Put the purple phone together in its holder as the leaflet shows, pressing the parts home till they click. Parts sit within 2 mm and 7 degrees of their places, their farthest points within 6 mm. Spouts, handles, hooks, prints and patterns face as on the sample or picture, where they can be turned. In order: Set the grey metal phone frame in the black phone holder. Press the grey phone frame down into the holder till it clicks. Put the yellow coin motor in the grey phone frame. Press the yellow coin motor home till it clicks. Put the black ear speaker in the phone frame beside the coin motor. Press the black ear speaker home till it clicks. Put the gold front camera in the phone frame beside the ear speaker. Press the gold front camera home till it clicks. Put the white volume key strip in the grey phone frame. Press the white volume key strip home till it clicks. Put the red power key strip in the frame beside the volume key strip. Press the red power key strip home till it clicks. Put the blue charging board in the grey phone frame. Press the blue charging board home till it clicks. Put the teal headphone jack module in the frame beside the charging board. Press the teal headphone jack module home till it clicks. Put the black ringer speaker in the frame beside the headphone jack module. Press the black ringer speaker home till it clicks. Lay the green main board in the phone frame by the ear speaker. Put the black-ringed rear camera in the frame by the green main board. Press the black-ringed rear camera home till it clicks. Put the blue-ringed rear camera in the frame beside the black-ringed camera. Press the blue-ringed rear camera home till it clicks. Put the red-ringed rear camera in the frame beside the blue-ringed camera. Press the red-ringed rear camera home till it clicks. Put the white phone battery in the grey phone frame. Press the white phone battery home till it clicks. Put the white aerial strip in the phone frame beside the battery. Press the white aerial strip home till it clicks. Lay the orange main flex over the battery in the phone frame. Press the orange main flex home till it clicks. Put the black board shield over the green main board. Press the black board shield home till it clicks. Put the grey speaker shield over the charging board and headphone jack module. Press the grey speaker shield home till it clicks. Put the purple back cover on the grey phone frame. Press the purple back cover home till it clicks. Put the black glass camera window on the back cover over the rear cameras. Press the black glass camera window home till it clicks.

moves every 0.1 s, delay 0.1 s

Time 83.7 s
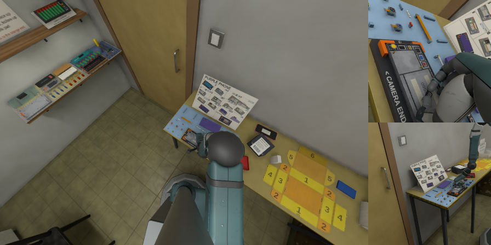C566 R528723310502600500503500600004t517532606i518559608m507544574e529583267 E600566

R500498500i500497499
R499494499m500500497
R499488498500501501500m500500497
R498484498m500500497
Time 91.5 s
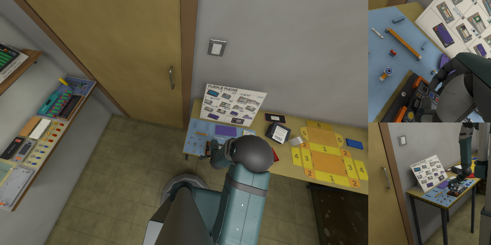C566 R552721299503600506525493597008t518530606i518564608m506544574e546582263 E600566

R493505501
R497507499
R499507498
R499508499
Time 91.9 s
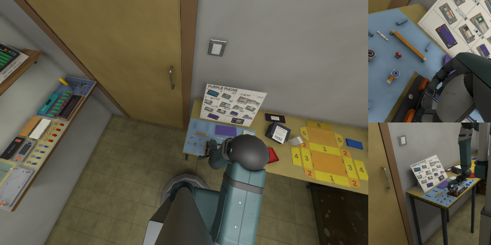C566 R550722299502600507525493597007t517531605i518564608m506544574e545584265 E600566

R500507500
hold
R500506500t501498504
Rt501497505
R500505500
R499497498498500500500t500496506
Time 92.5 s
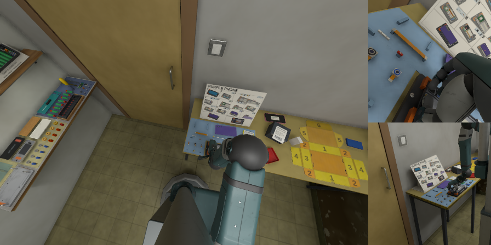C566 R550723299502600507525493597006t517532604i518564608m506544574e545584265 E600566

R499489495496500501500t500495506
R498487490496500501500
R497488487497500501500t500500499
R498493491498500501500t500502497
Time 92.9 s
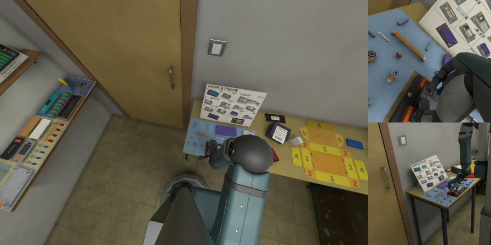C566 R549719296500600502525498597010t518528610i518564608m506544574e544579262 E600566

R499498497
hold
hold
B499500500
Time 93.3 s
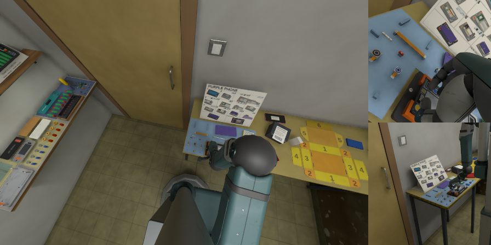C566 R548718294500600500525500597009t518530607i518564608m506544574e544577262 E600566

B491500500
B476500500
B461500500
B453500500
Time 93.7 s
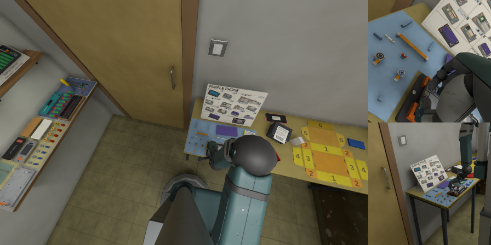C566 R547718294499600500525500597009t518530607i518564608m506544574e542577262 E600566

B454500500
B464500500
B481500500
hold
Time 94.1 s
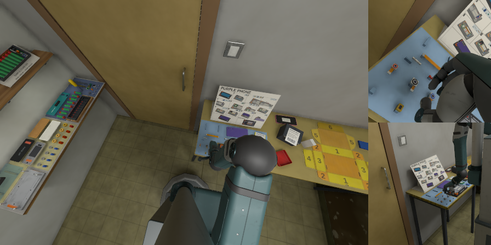C566 R549718294500600500525500597009t518530607i518564608m506544574e545577261 E600566

hold
hold
hold
hold
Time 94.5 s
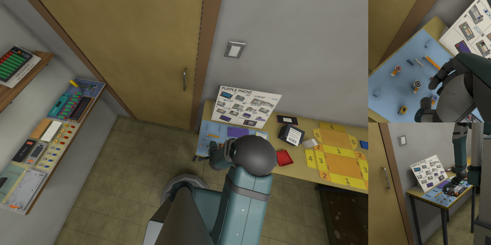C566 R548718294500600500525500597009t518530607i518564608m506544574e544577262 E600566

hold
R500500499
R496501493500499499500
R493503487500498499500
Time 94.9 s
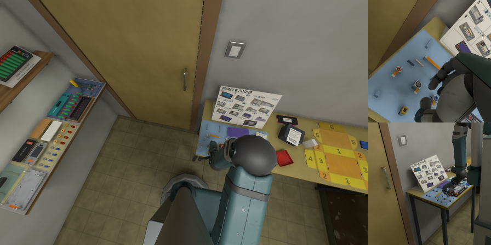C566 R548718294500600500525500597009t518530607i518564608m506544574e544577262 E600566

R494507487499497499500
R496509492
R497506496
R499502498
